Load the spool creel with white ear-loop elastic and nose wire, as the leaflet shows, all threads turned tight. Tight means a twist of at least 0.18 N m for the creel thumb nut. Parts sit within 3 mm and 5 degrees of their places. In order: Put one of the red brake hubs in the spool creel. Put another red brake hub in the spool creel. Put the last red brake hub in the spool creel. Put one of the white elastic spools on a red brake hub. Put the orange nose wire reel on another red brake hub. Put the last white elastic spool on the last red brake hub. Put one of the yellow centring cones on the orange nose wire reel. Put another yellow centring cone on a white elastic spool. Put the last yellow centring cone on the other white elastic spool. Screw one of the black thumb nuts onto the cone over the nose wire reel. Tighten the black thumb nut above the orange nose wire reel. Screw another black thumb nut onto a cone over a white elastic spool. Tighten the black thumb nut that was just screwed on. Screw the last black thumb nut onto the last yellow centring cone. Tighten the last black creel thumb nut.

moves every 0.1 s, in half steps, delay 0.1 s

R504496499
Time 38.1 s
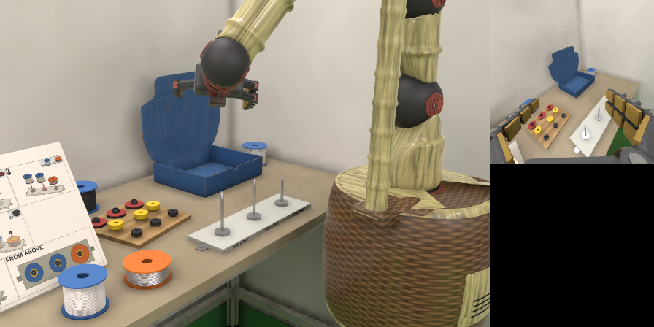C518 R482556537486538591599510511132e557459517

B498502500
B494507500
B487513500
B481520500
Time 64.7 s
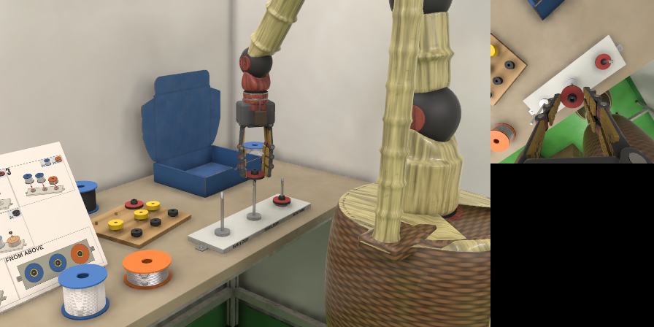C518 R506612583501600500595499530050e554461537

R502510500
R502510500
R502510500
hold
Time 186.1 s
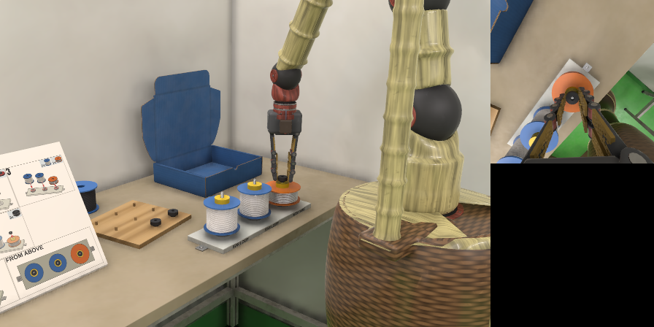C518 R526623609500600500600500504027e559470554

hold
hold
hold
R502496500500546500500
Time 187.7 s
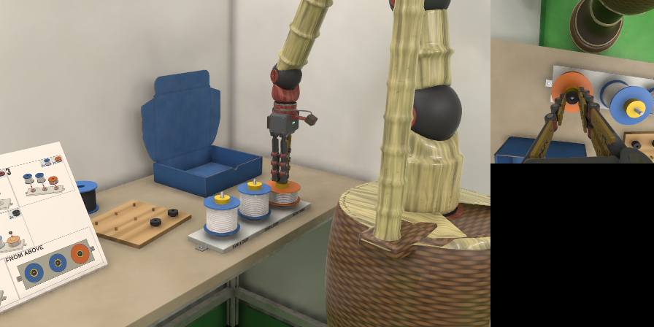C518 R527623609500600500445500416026e559470554

R500498498498620500500
R500498498500620500500
R500498498500620500500
R500498498500618500500
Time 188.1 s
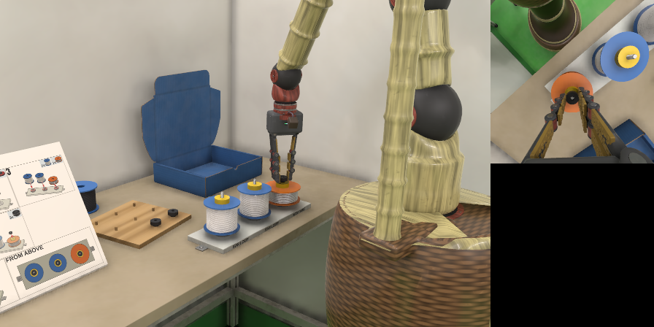C518 R527623609500600500401500485026e559470554

R500498498500618500500
R500498500500618498500
R500498500500620498500
R500498500500620500500
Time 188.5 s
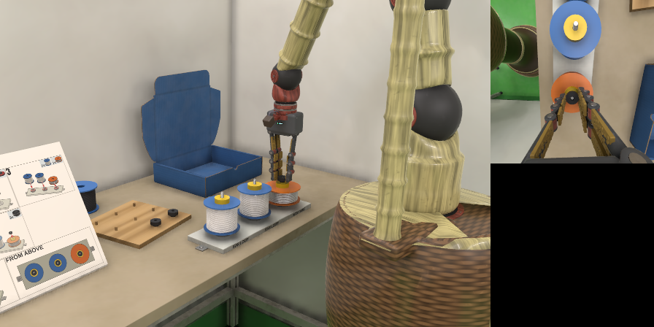C518 R527623609500600500422500563026e559470554

R500498500500618500500
R500498500500618500500
R500498500500618500500
R500498500500620500500
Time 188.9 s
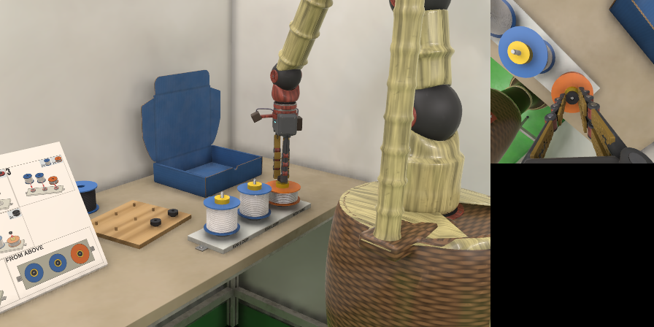C518 R527623608500600500495500600026e559470554

R500498500500612500511
R500498500500572500500
R500498500500530500500
hold
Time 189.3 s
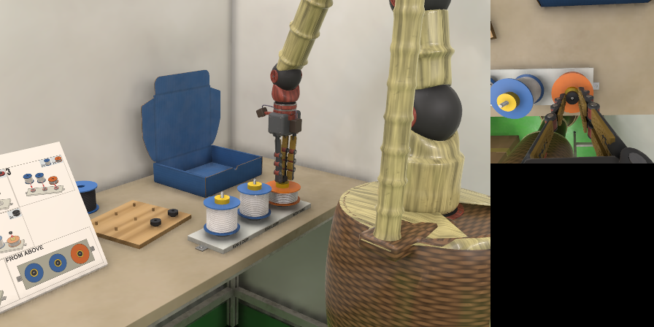C518 R527623608500600500562500578026e559470554

hold
hold
hold
hold
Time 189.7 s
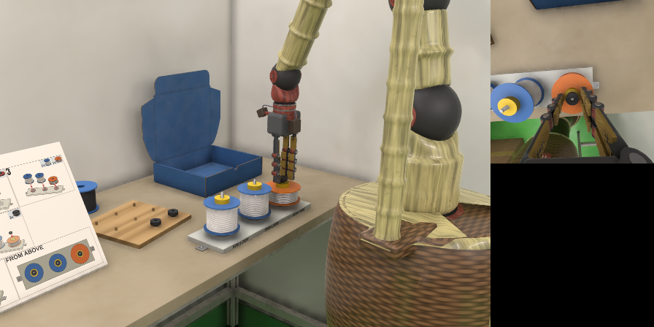C518 R526624609500600500564500577037e559470555

R503496497500492500500
R502496498500454500500
R502496500500410500500
R502496500500386502500
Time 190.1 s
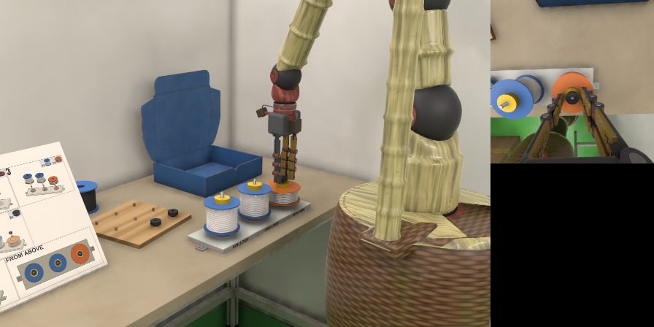C518 R526623608500600500555500584037e559470554

R502498500500382502500
R502498498500382502500
R502498498500380500500
R502496498500380500500
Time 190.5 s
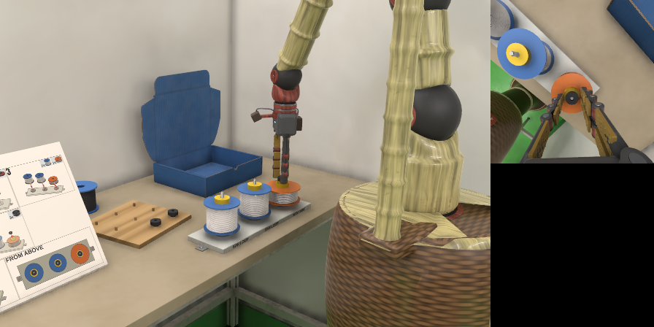C518 R526623609500600500476500597037e559470554

R502496500500382500500
R502498500500382500500
R502498500500382502500
R502498498500382502500
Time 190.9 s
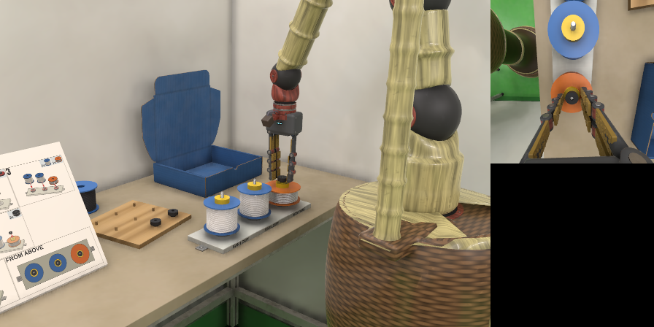C518 R526623609500600500412500547037e559470554

R502496500500382500500
R502498498500380500500
R502498500500380500500
R502498500500382502500
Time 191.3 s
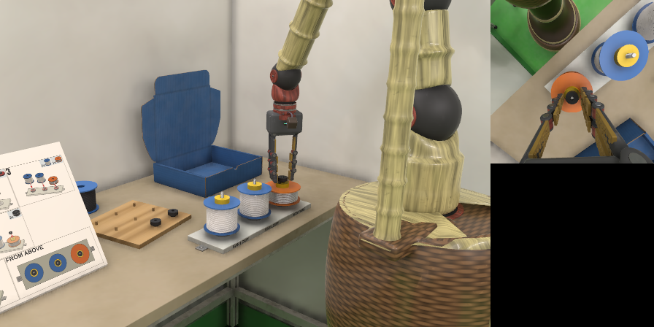C518 R526623609500600500406500466037e559470554

R502496500500382502500
R502496498500382500500
R502496498500382500500
R502498500500380502500
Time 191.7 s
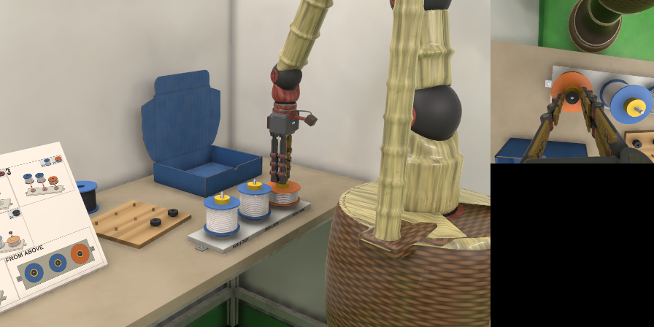C518 R526623609500600500462500408037e559470554

R502498500500380502500
R502498500500382502500
R500496498500382500500
R502496500502382500500
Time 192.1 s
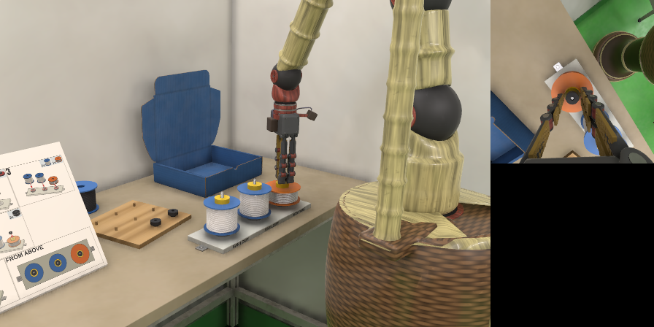C518 R526623609500600500543500410037e559471554

R502496500502382502500
R502496498500382502500
R502496498500388502500
R500498500500428500500
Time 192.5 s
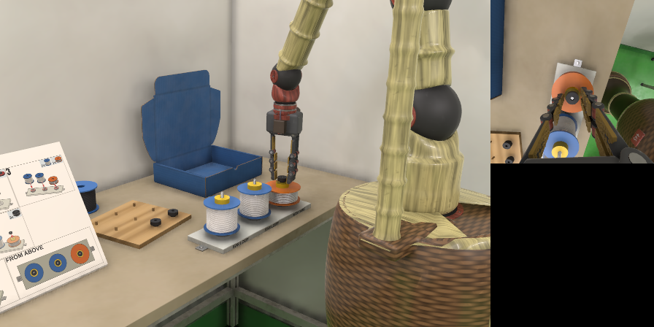C518 R526623608500600500596500471037e560470554

R502498500500470500500
hold
R502496500500500500478
hold
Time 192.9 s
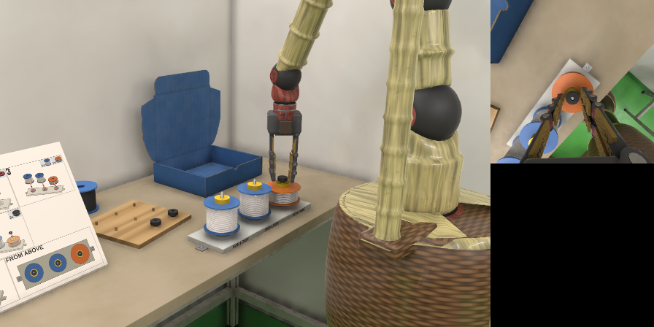C518 R526623609500600500600500504037e559471554

hold
hold
hold
hold
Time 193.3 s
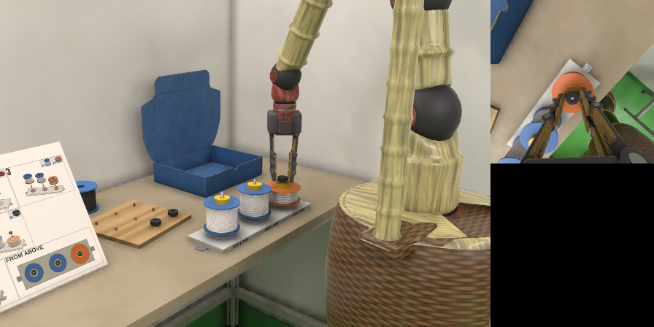C518 R526623609500600500600500504030e559471554

hold
hold
hold
hold
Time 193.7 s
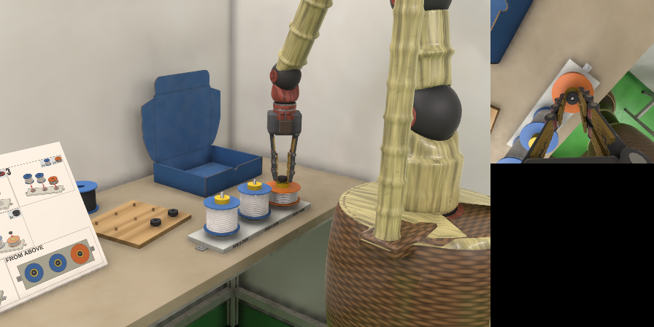C518 R526623609500600500600500504026e559471554

R502498498500546500500
R502498498500592500500
R502498498500614500500
R502498498500614500500
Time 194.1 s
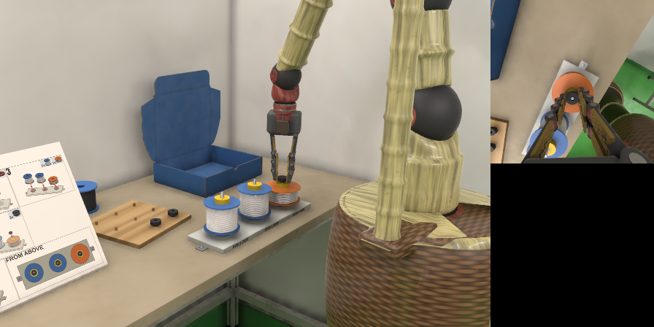C518 R526623609500600500596500474026e559471554

R502498498500616500500
R502498498500616498500
R500498498500616498500
R500498498500616500500
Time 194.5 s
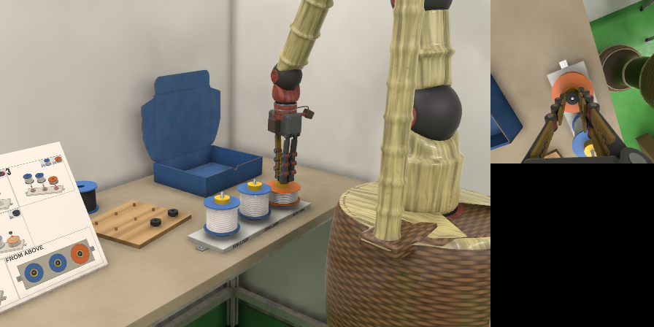C518 R527623609500600500547500412026e560471554

R500498498500616500500
R500498498500616500500
R500498498500616500500
R500498498500618500500
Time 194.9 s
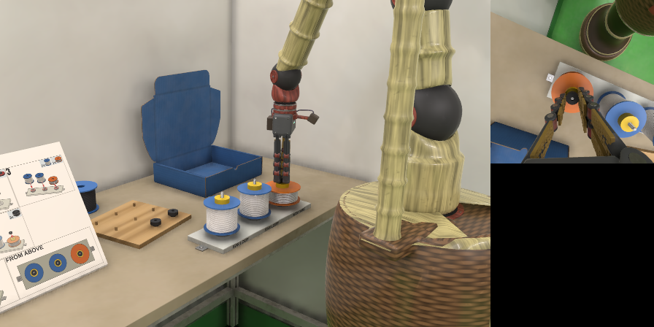C518 R527623609500600500468500405026e559471554

R500498498500618500500
R500498498500616500500
R500498500500616500500
R500498500500612500500
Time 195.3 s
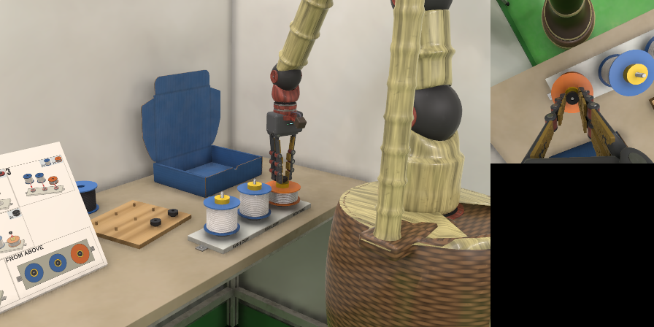C518 R527624608500600500409500459026e559471554

R500498500500592500500
R500498500500568500500
R500498500500554500500
R500498500500552500500
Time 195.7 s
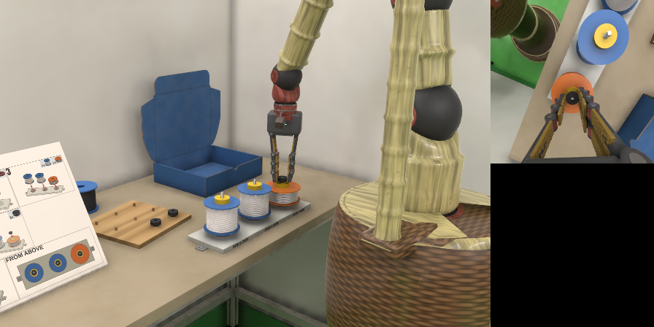C518 R527624608500600500403500522026e559471554

R500498500500552500500
R500498500500550500500
R500498500500540500500
R502496498500486500500
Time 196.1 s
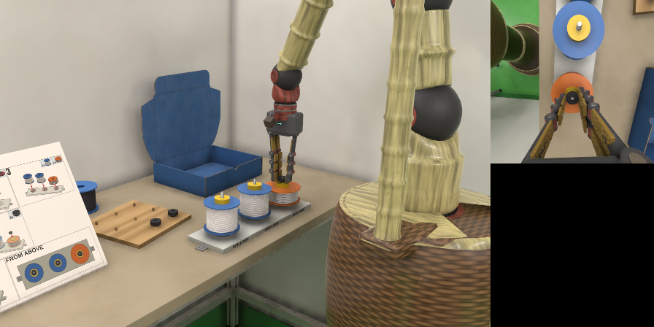C518 R527624608500600500416500555026e559471554

hold
hold
hold
hold
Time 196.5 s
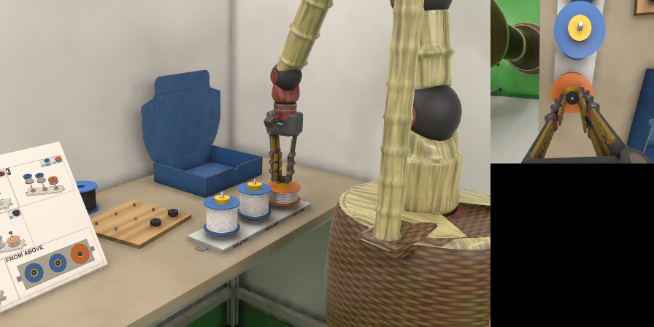C518 R527624608500600500413500550026e559471554

R502496500500518500500
R502496500500538500500
R502496500500550500500
R502496500500550500500
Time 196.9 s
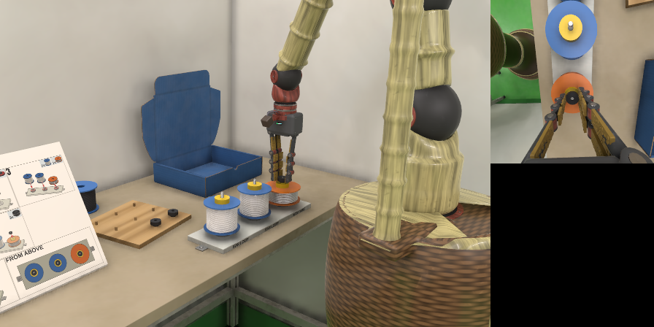C518 R527624608500600499422500563026e560471554

R502496500500550500500
R502496498500550500500
R502496498500550500500
R502496498500548500514
